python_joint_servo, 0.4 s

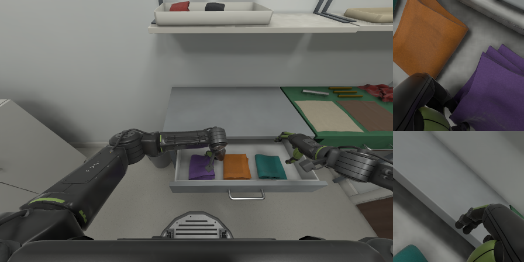R joints 48 100 -76 130 23 -26 68, 391 -368 804, 25 4 -97, 96 14 25, 80, tips 15 0 124, 24 94 125, 7 94 125, -10 40 66, -22 39 60. L joints 64 3 -90 85 49 -80 -24, 432 -59 691, 40 50 -77, 10 81 57, 0, tips 16 -39 123, 16 -57 125, 7 -45 63, -10 -43 56, -22 -41 51. Torso joints 315. Base. Head 0 50. Camera 98 -3 1279, 64 0 -76, 0 -100 0
right.servo_j([0.830, 1.741, -1.332, 2.274, 0.395, -0.446, 1.181])
right.gripper.move(0.080)
right.move_thumb(0.015, 0.000, 0.124)
right.move_index(0.024, 0.094, 0.125)
right.move_middle(0.007, 0.094, 0.125)
right.move_ring(-0.010, 0.040, 0.066)
right.move_little(-0.022, 0.039, 0.060)
left.servo_j([1.109, 0.048, -1.567, 1.488, 0.856, -1.392, -0.410])
left.gripper.move(0.000)
left.move_thumb(0.016, -0.039, 0.123)
left.move_index(0.016, -0.057, 0.125)
left.move_middle(0.007, -0.045, 0.063)
left.move_ring(-0.010, -0.043, 0.056)
left.move_little(-0.022, -0.041, 0.051)
torso.move(0.315)
base.move(0.000, 0.000, 0.000)
head.move(0.000, 0.870)

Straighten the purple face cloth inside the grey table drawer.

right.gripper.move(0.079)
right.move_thumb(0.015, -0.001, 0.124)
right.move_index(0.024, 0.095, 0.125)
right.move_little(-0.021, 0.039, 0.060)
left.servo_j([1.116, 0.064, -1.561, 1.509, 0.863, -1.401, -0.411])
left.gripper.move(0.017)
left.move_thumb(0.015, -0.024, 0.125)
left.move_index(0.015, -0.069, 0.125)
left.move_middle(0.007, -0.043, 0.070)
left.move_ring(-0.010, -0.041, 0.065)
left.move_little(-0.021, -0.039, 0.059)
